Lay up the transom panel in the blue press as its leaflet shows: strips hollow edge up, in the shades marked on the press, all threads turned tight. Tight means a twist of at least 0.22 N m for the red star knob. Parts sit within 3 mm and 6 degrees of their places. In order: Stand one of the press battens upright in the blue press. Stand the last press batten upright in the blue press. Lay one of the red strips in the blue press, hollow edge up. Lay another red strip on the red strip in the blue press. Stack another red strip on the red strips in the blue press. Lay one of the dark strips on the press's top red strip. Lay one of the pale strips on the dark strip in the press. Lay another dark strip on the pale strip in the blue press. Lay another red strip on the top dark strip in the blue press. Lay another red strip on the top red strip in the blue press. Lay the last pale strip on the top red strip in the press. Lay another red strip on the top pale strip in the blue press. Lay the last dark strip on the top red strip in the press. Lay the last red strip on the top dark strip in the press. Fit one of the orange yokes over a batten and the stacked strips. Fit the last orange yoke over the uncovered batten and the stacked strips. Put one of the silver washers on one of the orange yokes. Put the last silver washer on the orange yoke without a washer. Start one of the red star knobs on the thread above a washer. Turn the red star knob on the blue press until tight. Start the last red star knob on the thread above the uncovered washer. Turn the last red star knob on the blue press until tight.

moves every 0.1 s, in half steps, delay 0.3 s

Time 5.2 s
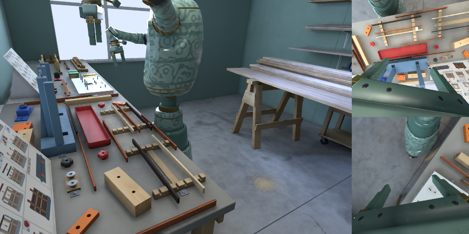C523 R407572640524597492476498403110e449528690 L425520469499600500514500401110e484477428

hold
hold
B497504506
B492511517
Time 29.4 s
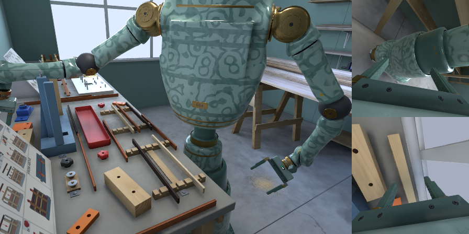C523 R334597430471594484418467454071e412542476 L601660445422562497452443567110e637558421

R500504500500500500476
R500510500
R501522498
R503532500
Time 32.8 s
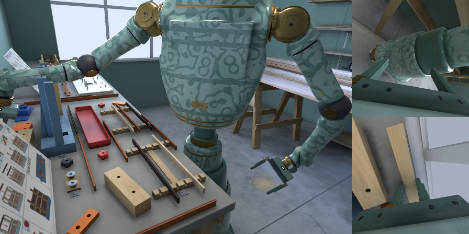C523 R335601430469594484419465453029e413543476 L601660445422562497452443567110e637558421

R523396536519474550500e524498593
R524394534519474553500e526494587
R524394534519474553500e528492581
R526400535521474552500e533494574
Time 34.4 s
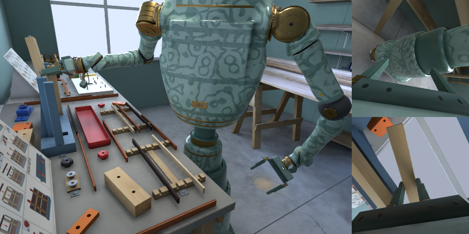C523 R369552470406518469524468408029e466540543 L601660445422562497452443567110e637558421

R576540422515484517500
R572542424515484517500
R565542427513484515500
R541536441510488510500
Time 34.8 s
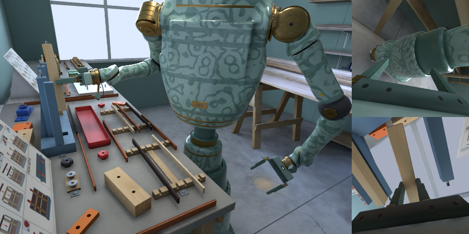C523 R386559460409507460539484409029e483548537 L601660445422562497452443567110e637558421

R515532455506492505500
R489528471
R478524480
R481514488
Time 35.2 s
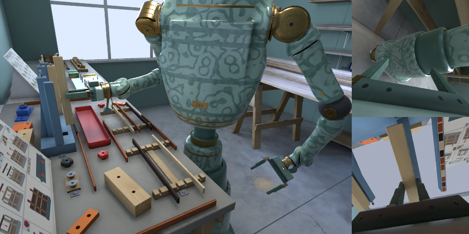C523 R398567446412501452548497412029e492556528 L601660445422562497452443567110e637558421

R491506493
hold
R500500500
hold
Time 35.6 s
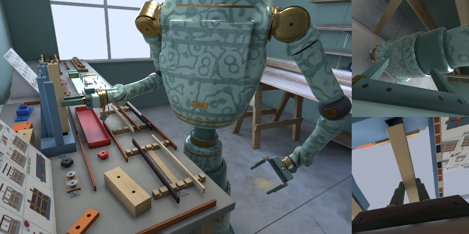C523 R395572441413501450550499413029e489560524 L601660445422562497452443567110e636558421

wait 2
R500498500499500502500
hold
R498496499
R498496499499498502500
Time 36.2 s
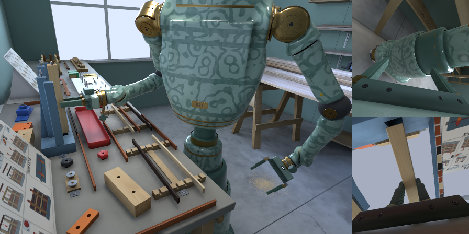C523 R395572441413501450550499413029e488560524 L601660445422562497452443567110e636558421

R498498499498498503500
R500504500
R500508500
R500510500
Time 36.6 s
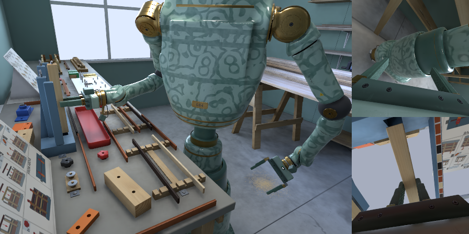C523 R395572441414500449551498414029e488560524 L601660445422562497452443567110e636558421

R500510500
R500510500
R500510500
R500512500
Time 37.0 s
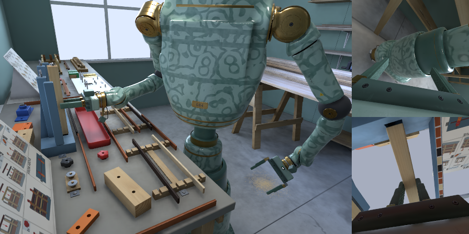C523 R395574441414499449551498414029e488560523 L601660445422562497452443567110e636558421

R502514501
R502514501
R502512501
R502512501
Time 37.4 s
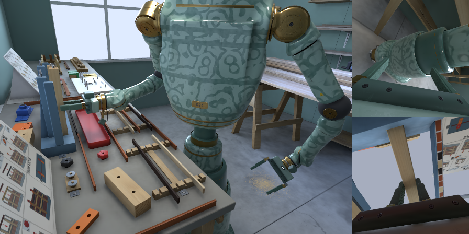C523 R395576441414498450550498414029e487560523 L601660445422562497452443567110e636558421

R502512501
R502512501
R502512501
R502512501
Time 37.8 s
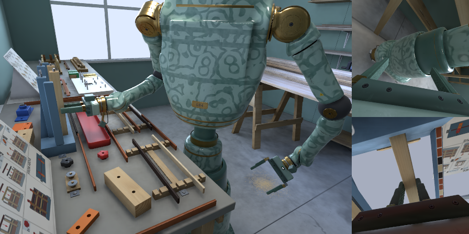C523 R395579441414498450550498414029e486561523 L601660445422562497452443567110e636558421

R502512501
R503514500
R503514500
R502514501
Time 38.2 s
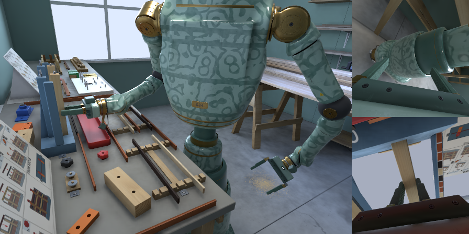C523 R395581441414498450550498414029e485561523 L601660445422562497452443567110e636558421

R502516501
R500498500500500500500
R500498500501500498500
hold
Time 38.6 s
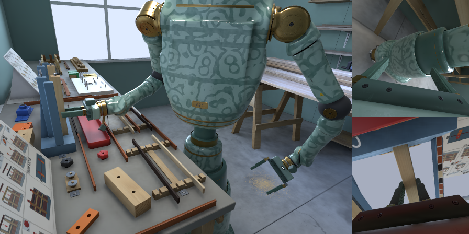C523 R395583441413497450550498413029e484561523 L601660445422562497452443567110e636558421

hold
hold
hold
R502500501501498498521
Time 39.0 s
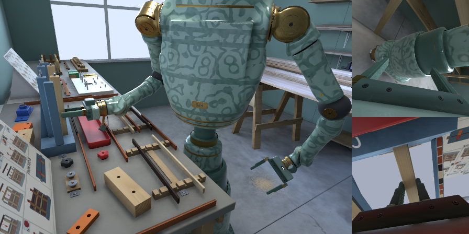C523 R395583441413498450550498413029e484561523 L601660445422562497452443567110e636558421

hold
hold
hold
hold
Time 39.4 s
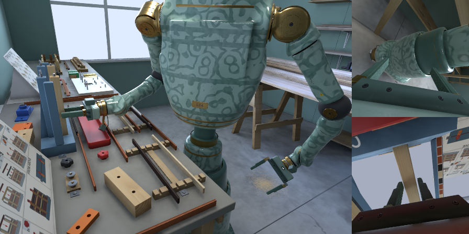C523 R395583441414498449551499414050e484561523 L601660445422562497452443567110e637558421

hold
hold
hold
R505498504
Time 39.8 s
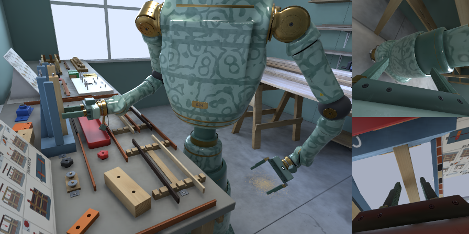C523 R395583441414499449551499414050e484561523 L601660445422562497452443567110e637558421

R512498507
R526496515501500498500
R540496524501498496490
R545508527506496489500
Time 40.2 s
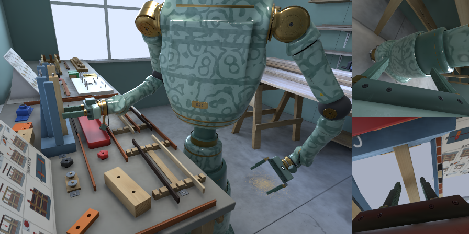C523 R395582441414499449551499414050e485560524 L601660445422562497452443567110e636558421

R542524528513494480500
R530540523518494471500e536476516
R519544518519492466500e499474527
R515542507521490463500e427462554
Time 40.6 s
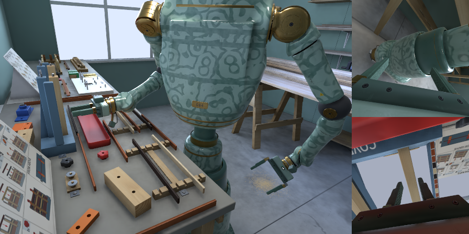C523 R404584446415506448552499415040e490556529 L601660445422562497452443567110e636558421

R520540488526488460500e359452563
R526540470529488457500e338460538
R534532443534486453500e338484495
R540520422535486452500e351512454
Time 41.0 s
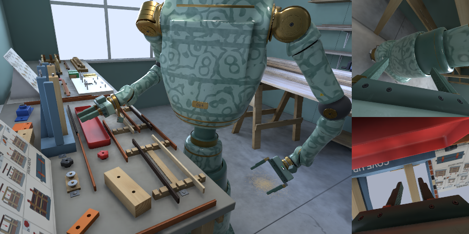C523 R408592449423534446557498418040e488549536 L601660445422562497452443567110e636558421

R546512409537482450500e354524421
R544510408537482450500e370534393
R544506408539482450500e395542372
R546504409538484451500
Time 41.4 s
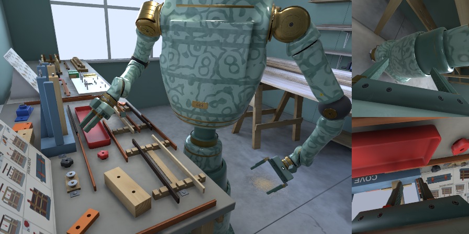C523 R416598436445568451564497424040e456546536 L601660445422562497452443567110e637558421

R549500411534484453500
R551496413530488458500
R559490414523494467500
R570486417516502480500e508528377
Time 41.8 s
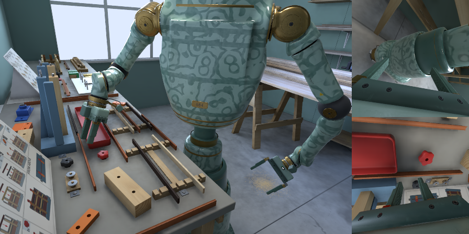C523 R426600418478593469573494432040e435554511 L601660445422562497452443567110e636558421

R580484420510508490500e526528386
R586482423507510495500e535522390
R584482426505512497500e540514397
R584484426505512497500e546506399
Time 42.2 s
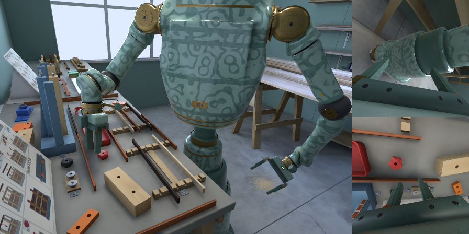C523 R439599401498599484573491432040e431560483 L601660445422562497452443567110e636558421

R584484426506510499500e549500401
R586484425506510499500e555494404
R585484427505512497500e560488407
R582484427505512497500e561480413
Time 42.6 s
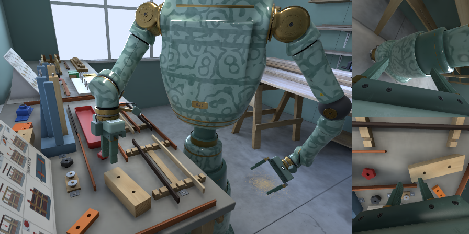C523 R457595385499599489567493426040e439563461 L601660445422562497452443567110e637558421

R585482427504510498500e565474414
R585484427504510498500e569468419
R585484427505512497500
R584484429505512497500
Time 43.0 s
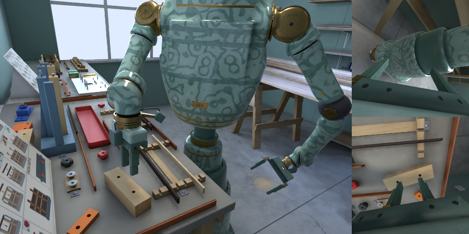C523 R474592370499600494561496421040e452561440 L601660445422562497452443567110e636558421

R579484432504510498500
R570488440503508500500
R548490459501506498500
R524496479
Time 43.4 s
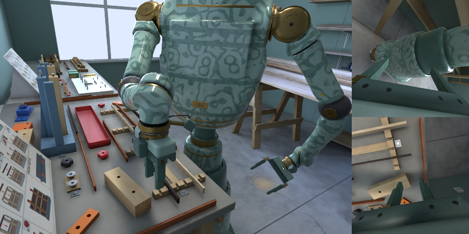C523 R492589355500600499554500416040e466552423 L601660445422562497452443567110e636558421

R507498491
hold
hold
hold
